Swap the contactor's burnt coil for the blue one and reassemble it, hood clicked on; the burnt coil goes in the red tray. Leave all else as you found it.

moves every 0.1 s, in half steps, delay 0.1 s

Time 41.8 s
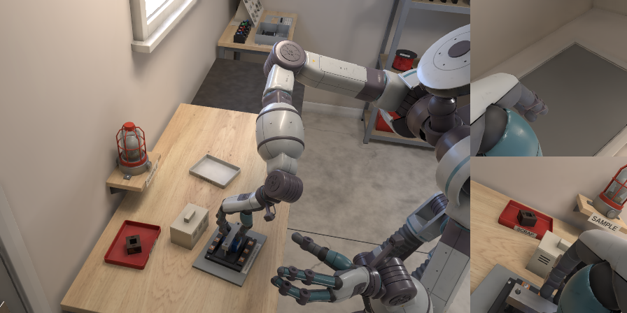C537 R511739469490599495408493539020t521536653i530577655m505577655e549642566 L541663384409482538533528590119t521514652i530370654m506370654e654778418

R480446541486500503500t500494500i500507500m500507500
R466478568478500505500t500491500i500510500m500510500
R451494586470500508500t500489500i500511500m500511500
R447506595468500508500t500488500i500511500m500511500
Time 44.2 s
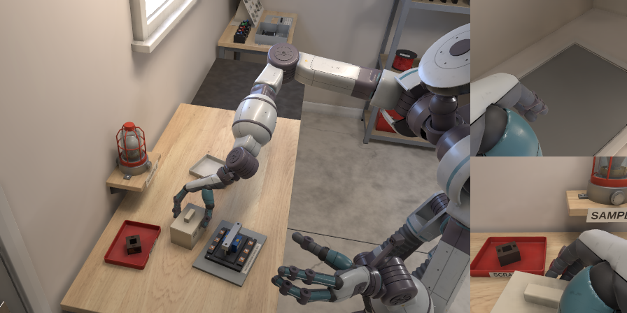C537 R477749489479584451408500540076t521509653i530606655m506606655e552660605 L541662385409482538533528590119t521514652i530370654m506370654e655777418

Rt501512500i500494500m500498499
Rt502532496i499482498m500492498
Rt503549490i499469496m500484497
Ri499469495
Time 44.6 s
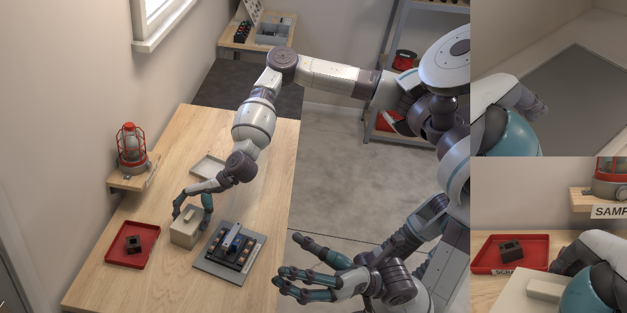C537 R476750487479584451408500540072t522513653i530605655m506605654e551662603 L541662384409482538533528590119t521514652i530370654m506370654e655777418

Rt503550488i500465494m500480497
R500496500
R500476500
R500450500t503548488i499467494m501482496
R502424498t503546490i499470495m501483497
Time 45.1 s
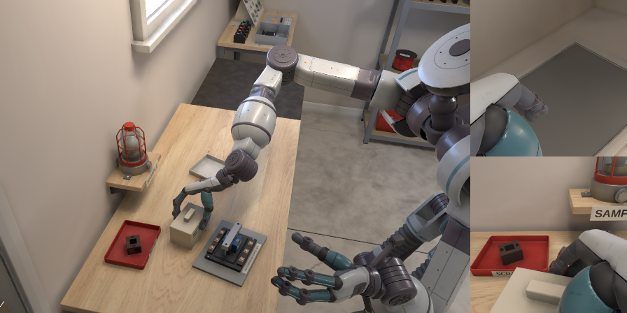C537 R476747487479584450408500540071t521512654i530604655m506604654e551662603 L541663384409482538533528590119t521514652i530370654m506370654e655777418

R510412497502500500500t503542491i499473496m500484497e508444504
R529416486t503538493i500475497m500485498e508446502
R549428475t502536494i500476497m500486498e506454496
R570452466500500500500t502534494i500477497m501487498e503468490
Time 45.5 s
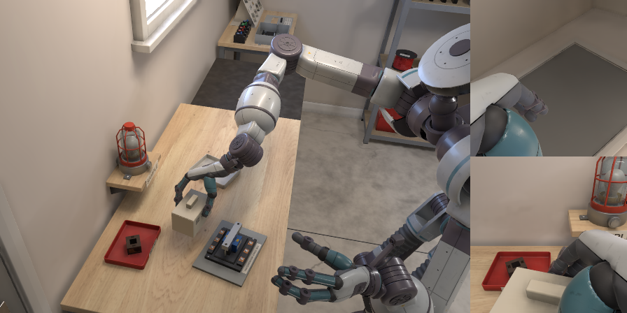C537 R480730486478584451408500540071t521512654i530604655m506604655e553652605 L541662385409482538533528590119t521514652i530370654m506370654e655777418

R580466460t502533495i500478498e499476482
R586478457m500488498e496482472
R584476456t502537494i499476497m500486498e496478468
R582476456500500500500t503539493i499474497e496476468
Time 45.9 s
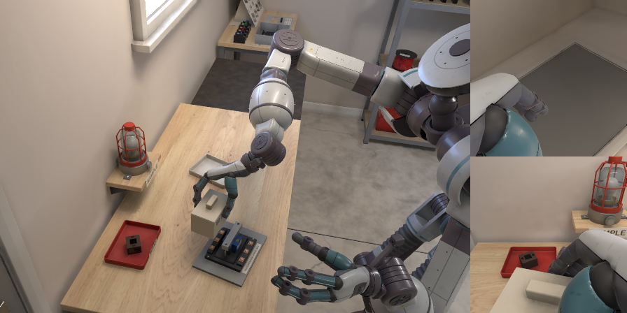C537 R497723477478584451408499540072t521512653i530604655m506605655e553646602 L541663384409482538533528590119t521514652i530370654m506370654e655777418

R576480462t503541492i499473496m500485497e496480468
R556500473t503542492m500484497
R531518484500500498500i500472496
R512518493
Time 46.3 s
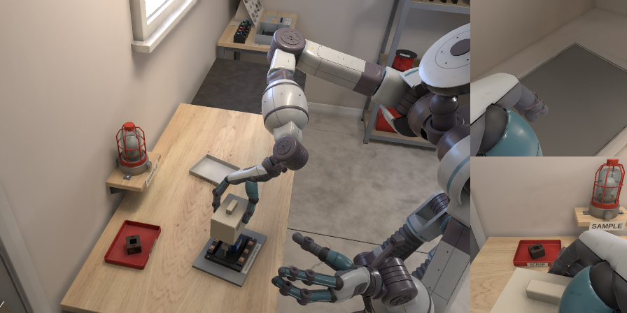C537 R511721470477584451409499541071t521512653i530604655m506604654e552643595 L542663384409482538533528590119t521514652i530370654m506370654e655777419

hold
R500500502
hold
R500504500
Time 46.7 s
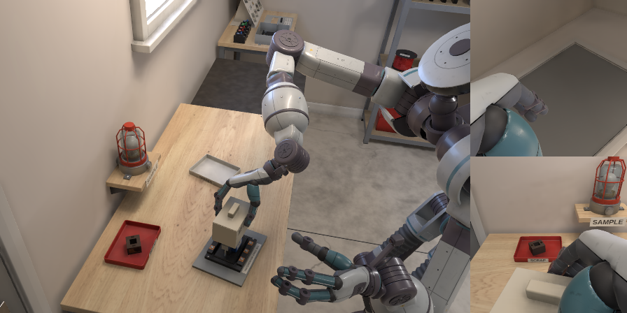C537 R512723470478584451409500541071t521512653i530604655m506604654e552644594 L541662384409482538533528590119t521514652i530370654m506370654e655777418

R500520502
R502538504
R502550504t503541492i499473496m500485497
R500554500
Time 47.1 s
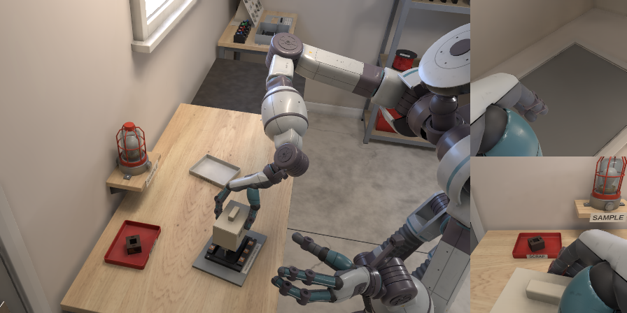C537 R512728470478584451409500541071t521512653i530604655m506604654e551647594 L541663384409482538533528590119t521514652i530370654m506370654e655777418

R500558500e493530490
R500558500
R500550500
R500538500
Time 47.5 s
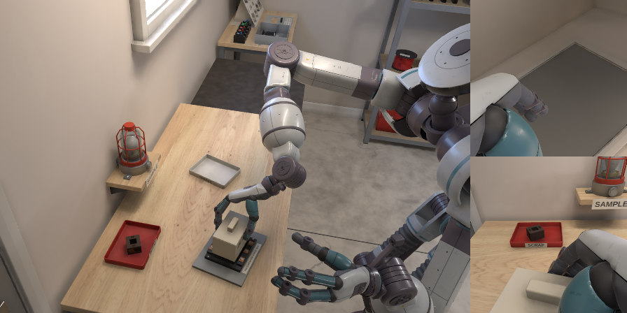C537 R512740470478584451409500540071t521512653i530604655m505604654e549653592 L541663384409482538533528590119t521514652i530370654m506370654e655777418

R500530500
R500528498
R500536496500502500500
R498544496
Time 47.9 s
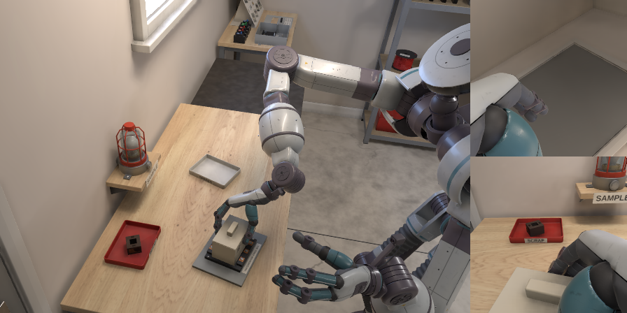C537 R512744470477584450409499540071t522512653i530604655m506604654e549657592 L542662385409482538533528590119t521514652i530370654m506370654e655777418

R498544494
R498540494t502542492
R498528496
R498514496e498496492
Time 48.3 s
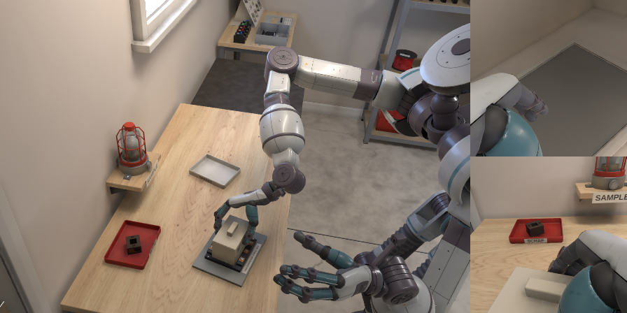C537 R512745470477583450409499540071t523512653i531604655m506604654e549659592 L542662385409482538533528590119t521514652i530370654m506370654e655777419

R500502498e499488490
R500492498
R500492498
R500492498
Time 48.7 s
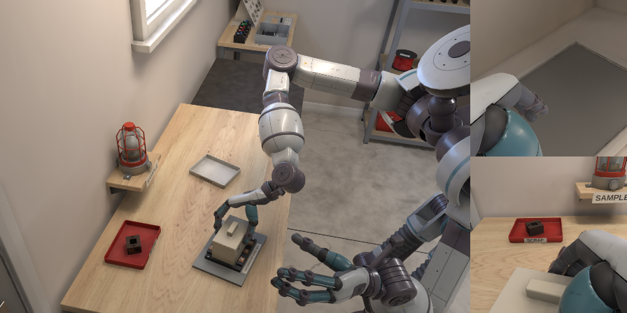C537 R512744470478584451409500541071t521512653i530604655m505604654e549657591 L541663384409482538533527590119t521514652i530370654m506370654e654778418

hold
Rt504540493i500474497
Rt503530496i500480498m501489499
R502496500t501510500i500493500m500496500
R502498500t501500500i500501500m500501500
Rt501500500
Rt501500500i500501500
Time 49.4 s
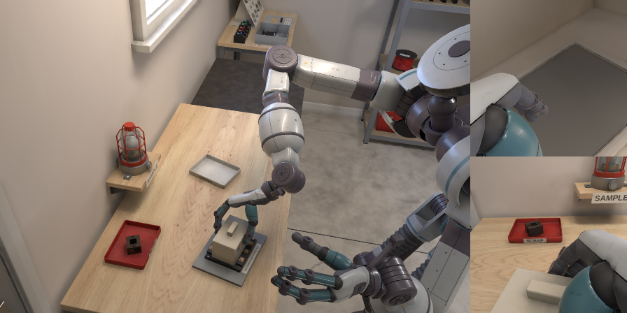C537 R512744470477584451409500541074t520510653i529605655m505605655e549657591 L541662384409482538533528590119t521514652i530370654m506370654e654778418

Rm500501500
R502498502t500498500i500502500m500502500
R503478510t500493500i500506500m500506500
R509454519t500491500i500510500m501509500
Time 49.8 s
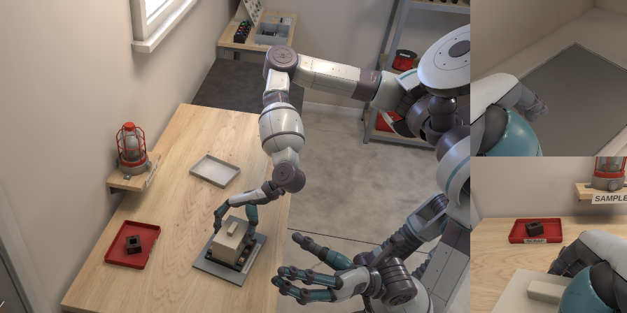C537 R512743470477584451409500541077t521509653i529607655m505607655e549656591 L541662384409482538533528590119t521514652i530370654m506370654e654778418

R515428527t500491500i500511500m501511500
R520416533t500493500m501508500e522442545
R538420538m500504500 Le504496502
R558434543i500499500m500500499
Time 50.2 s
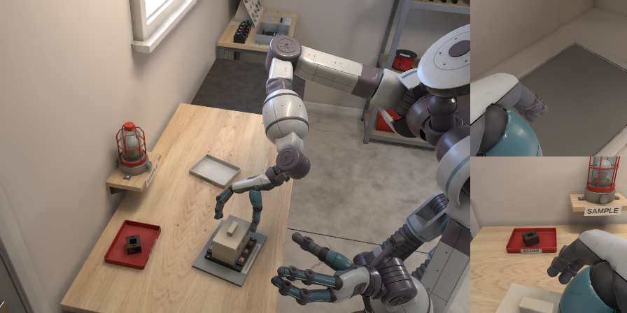C537 R515730475477584451409500541099t521499653i529619655m506619655e552648598 L541663384409482538533528590119t521514652i530370654m506370654e655777418

R574458548m500498500e522472547
R578452546t501501500e526462543
R580460546e526464541
R578464544 Le496502500
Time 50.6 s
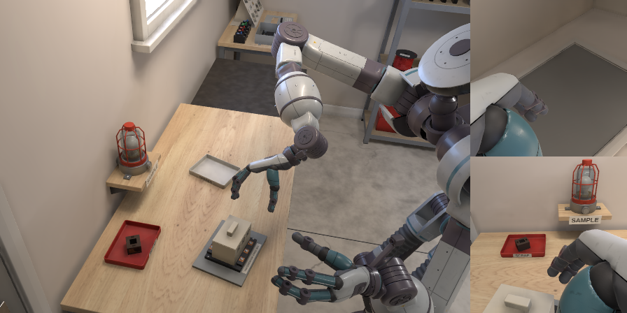C537 R528718484477584450409499541100t521497653i529618655m506618654e557640608 L541662384409482538533528590119t521514652i530370654m506370654e655777418

R566472538
R547472527
R527496515
hold
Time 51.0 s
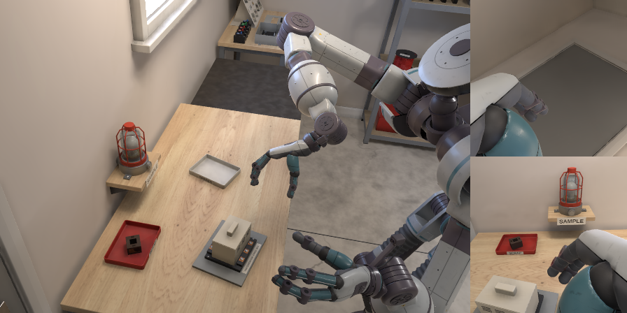C537 R542711492477584450409499541099t522498653i529618655m506618655e561635615 L541662385409482538533528590119t521514652i530370654m506370654e655777418

hold
hold
hold
hold
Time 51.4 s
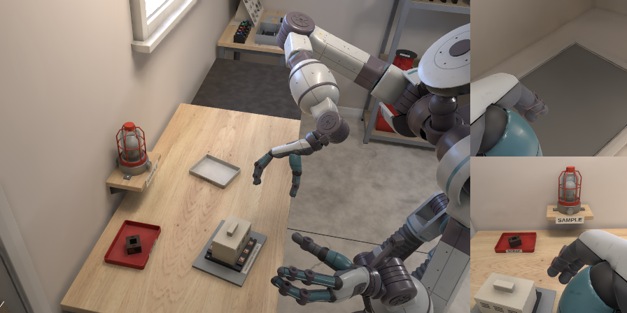C537 R543711493477584451409500541099t522498653i529618655m506618655e562635615 L541663384409482538533528590119t521514652i530370654m506370654e655777418

hold
R500500500
hold
hold
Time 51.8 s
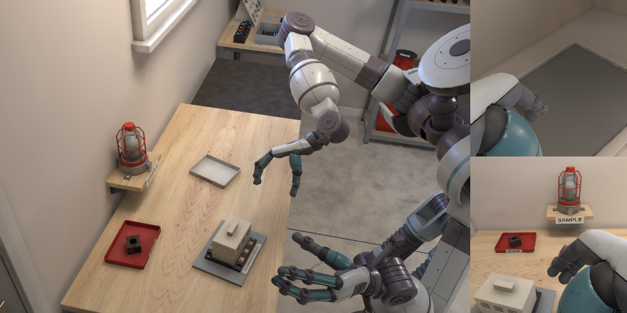C537 R543711493477584451409500541099t522498653i529618655m506618655e562634615 L541662384409482538533528590119t521514652i530370654m506370654e655777418

hold
hold
hold
hold
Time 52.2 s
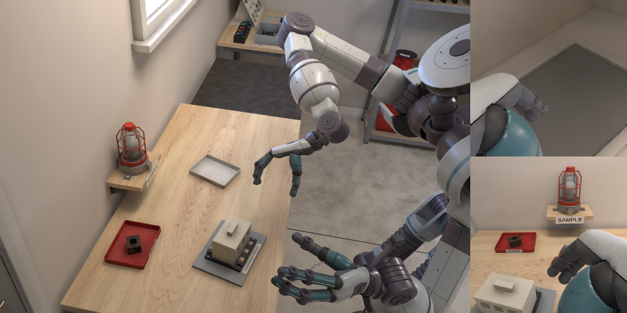C537 R543711493477584451409500541099t522498653i529618655m506618655e562634615 L541663384409482538533528590119t521514652i530370654m506370654e655777418

done
